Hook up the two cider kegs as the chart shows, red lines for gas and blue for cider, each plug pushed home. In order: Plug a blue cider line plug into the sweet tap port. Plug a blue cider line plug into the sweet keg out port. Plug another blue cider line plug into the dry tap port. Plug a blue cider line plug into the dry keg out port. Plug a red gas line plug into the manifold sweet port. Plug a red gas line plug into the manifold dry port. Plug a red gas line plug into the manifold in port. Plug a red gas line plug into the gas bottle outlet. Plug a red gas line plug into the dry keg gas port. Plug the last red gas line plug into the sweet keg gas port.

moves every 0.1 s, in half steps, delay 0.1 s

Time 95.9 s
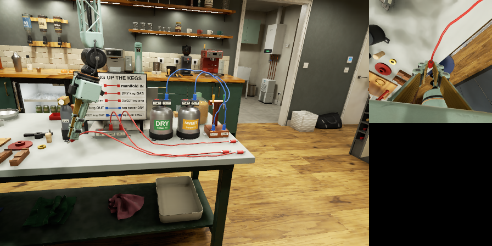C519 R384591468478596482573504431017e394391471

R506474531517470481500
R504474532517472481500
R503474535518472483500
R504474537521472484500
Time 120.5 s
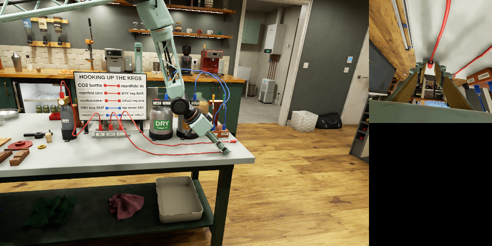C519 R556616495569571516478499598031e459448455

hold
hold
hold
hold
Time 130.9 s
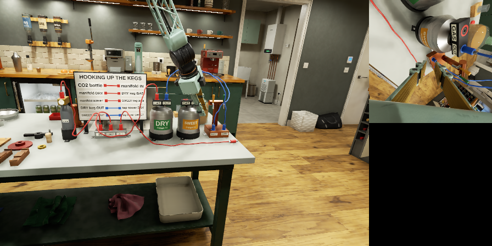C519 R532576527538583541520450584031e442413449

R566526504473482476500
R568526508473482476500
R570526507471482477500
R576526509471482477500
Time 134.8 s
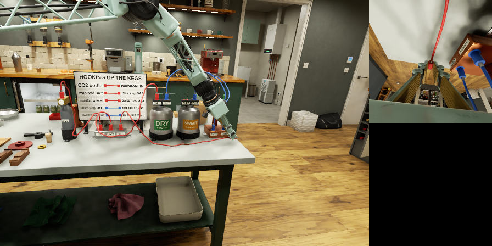C519 R572606530555582514481496598017e455457464

R459428504515530519500
R454438507515530524500
R454444507516530525500
R455448509516528525500
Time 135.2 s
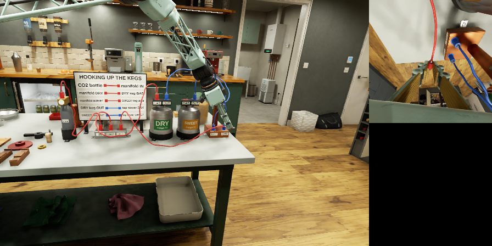C519 R564592531548587513503483599017e451444462

R455450509517526527500
R455454509519526526500
R454456507520526528500
R455458509521524530500
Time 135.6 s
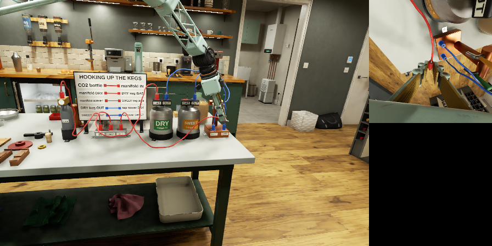C519 R555582532536592516525474593017e449434459

R456458508521522530500
R458462507521522530500
R458462507523522529500
R458460507524520530500
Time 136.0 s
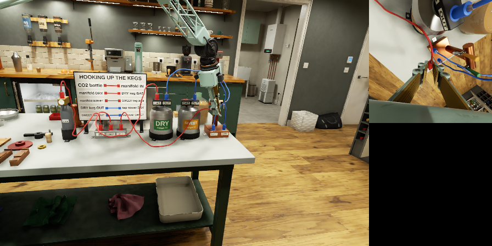C519 R546574534524594524546467583017e448427454

R459460509524520530500
R459462509525518532500
R459464509525518532500
R459464509525518532500
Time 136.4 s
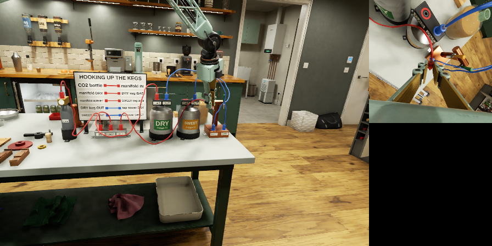C519 R538566535511593536564466569017e448421448

R457464510524518530500
R459464509525518529500
R458462507525518529500
R456462508526516531500
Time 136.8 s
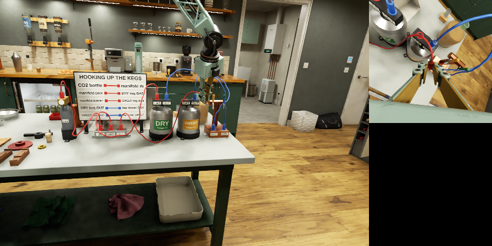C519 R529558537500587550579469554017e449415442

R455464509526516531500
R454464512526516531500
R452464513524518530500
R449468515524516530500
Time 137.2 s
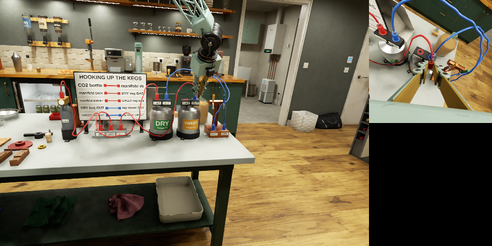C519 R520551538492576564590478538017e448411437

R446476518524516530500
R450492525525516532500
R454514532524516530500
R472532532517512523500
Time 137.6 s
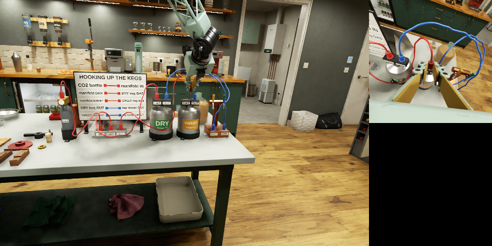C519 R509547542487564576597493523017e449411437

R486534524512506514500
R498522513507502508500
R500510504
hold
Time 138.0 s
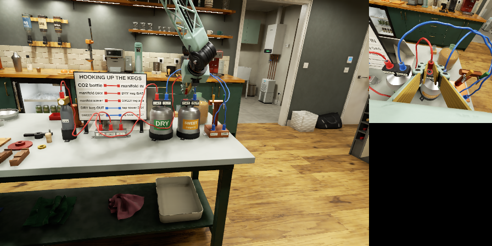C519 R507553547484557581598500519017e452417438

hold
hold
hold
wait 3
R500510500503500501500
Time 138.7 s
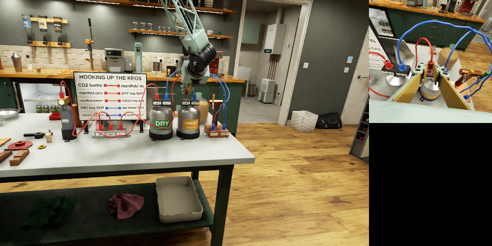C519 R507553547484557581598500519017e452417438

R500518500504500500500
R500522500
R500516500503502501500
R500512500
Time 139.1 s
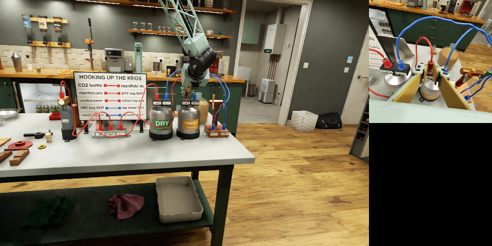C519 R507556547484555582598500519017e454420439

R500512500
hold
hold
hold
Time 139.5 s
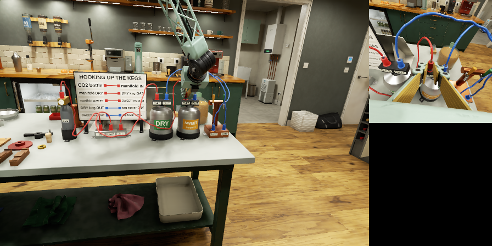C519 R507558547485555582598500518017e454421439

hold
R500510500
R500518500
R500522500
R500522500
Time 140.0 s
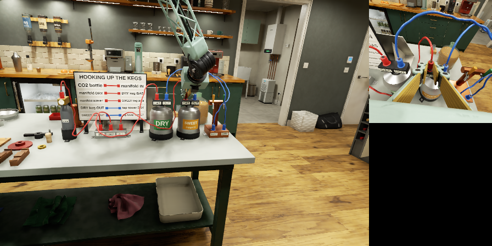C519 R507560547485555582598500518018e455422439

R500524500
R498526501
hold
R498520501
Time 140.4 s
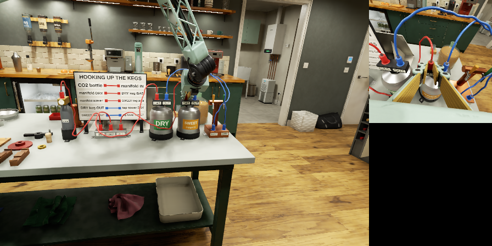C519 R507561546485553583598500518017e456424439

hold
hold
R498510501
R499502498495500498513
R499500498
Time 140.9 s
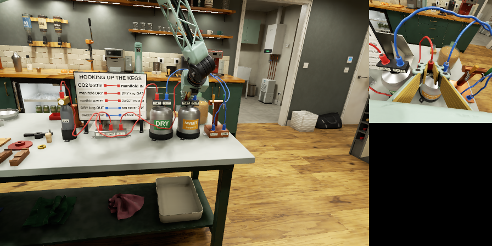C519 R507561546485554583598500518017e455423439

hold
R500498500
R499496498
R502488487
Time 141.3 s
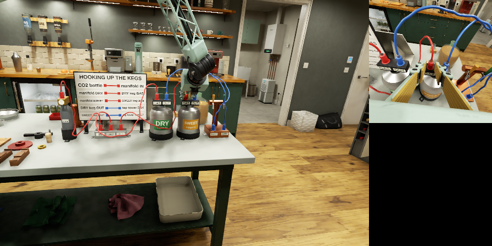C519 R506561546485555582598500518031e455422439

R506478469
R513462440501500502500
R516456418
R518462401
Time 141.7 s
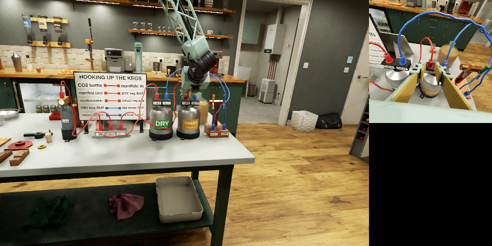C519 R508556538486555582598500517031e455416432

R519478394500496500519
R521492393
R522500394498496501500
R516502413
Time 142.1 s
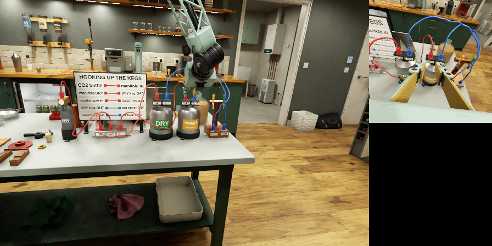C519 R512551516486555583598499518045e458411418

R511502437
R507502467
R502502487
R500502500498500501500
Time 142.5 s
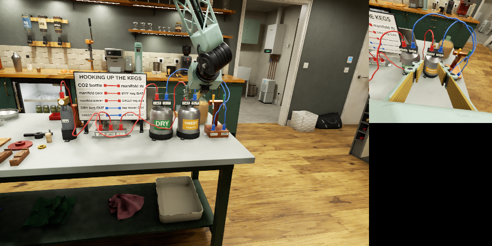C519 R514551505485555582598499518050e460411412

hold
hold
hold
hold
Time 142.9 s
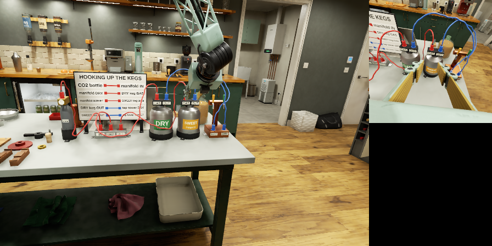C519 R514551505485555582598500518050e460410412

hold
hold
hold
hold
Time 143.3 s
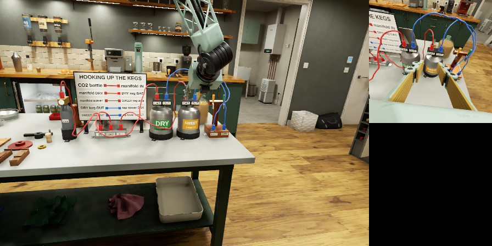C519 R514551505485555582598500518050e460410412

hold
hold
hold
hold
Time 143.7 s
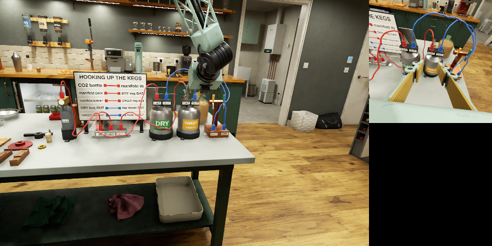C519 R514551505485555582598500518050e460410412

done
